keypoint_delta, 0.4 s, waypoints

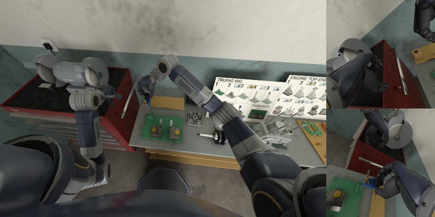R -90 458 409, 1 100 0, -92 1 39, 32, tips 15 23 124, 24 69 125, 6 70 125, -9 40 60, -22 40 55. L -282 472 392, -5 97 22, 15 23 -96, 56, tips 15 -12 125, 24 -82 125, 7 -83 125, -10 -40 66, -22 -39 59. Base. Camera 730, 0 82 57, 100 0 0

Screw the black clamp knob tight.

R500500501490500533505499467t500505500i500495500m500495500r499500506l500499505 L500500500500501496499499504t500500500i500500500m500500500r500500500l500500500 B500500500
